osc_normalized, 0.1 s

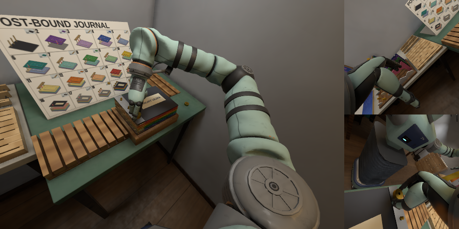R 460 -218 118, 1 1 -100, -65 76 1, 16, tips 13 20 104, 12 60 106, 6 37 54. L 431 270 233, 0 0 -100, -100 0 0, 81, tips 13 10 103, 18 -89 104, 3 -90 105. Base. Head -44 32. Camera 224 -63 411, 41 -59 -69, -66 -72 22

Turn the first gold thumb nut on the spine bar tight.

[-0.002, -0.001, -0.001, -0.002, 0.000, 0.324, 0.58, 0.000, 0.000, 0.000, 0.000, 0.000, 0.000, 0.000, -0.001, 0.009, 0.000, 0.000, 0.000, 0.000, 0.000, 0.000, -1.00, 0.000, 0.000, 0.000, 0.000, 0.000, 0.000, 0.000, 0.000, 0.000, 0.000, 0.000, 0.000, 0.000, 0.000]
